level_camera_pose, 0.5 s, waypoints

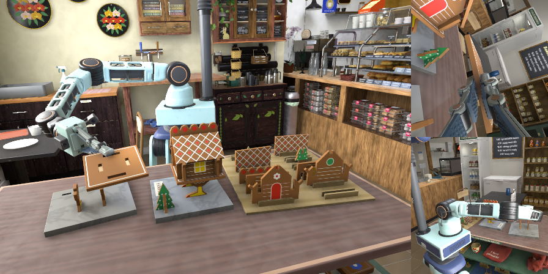R -272 255 662, 80 17 -57, 5 -97 -22, 7. Base. Camera 427, -1 31 95, 100 4 0
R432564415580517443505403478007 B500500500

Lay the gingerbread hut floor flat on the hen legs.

R410576427580503440501400497000
